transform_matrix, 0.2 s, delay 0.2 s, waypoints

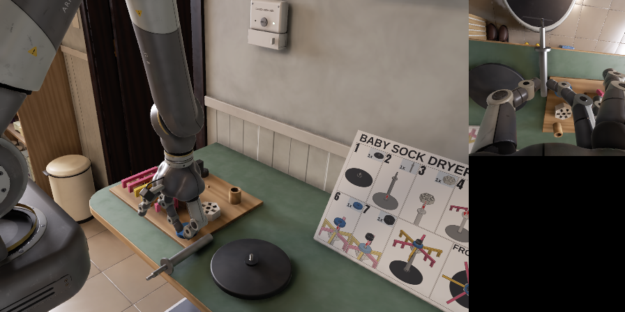R 429 68 936, 0 5 -100, -5 100 5, 9, tips 0 -23 175, 30 109 169, 0 9 176, -30 109 169. Base. Camera -2 -524 1497, 63 62 -46, 70 -71 1
matrix: -0.999 -0.052 0.003 0.429 -0.052 0.998 0.046 0.068 -0.005 0.046 -0.999 0.936; gripper: 0.009; thumb: 0.000 -0.023 0.175; index: 0.030 0.109 0.169; middle: 0.000 0.009 0.176; ring: -0.030 0.109 0.169
base: 0.000 0.000 0.000

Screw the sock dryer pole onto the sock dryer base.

matrix: -0.998 -0.066 0.002 0.432 -0.066 0.997 0.048 0.068 -0.006 0.048 -0.999 0.938; gripper: 0.001; thumb: 0.000 -0.017 0.176; index: 0.030 0.125 0.156; middle: 0.000 0.007 0.178; ring: -0.030 0.125 0.157
base: 0.001 0.000 0.000
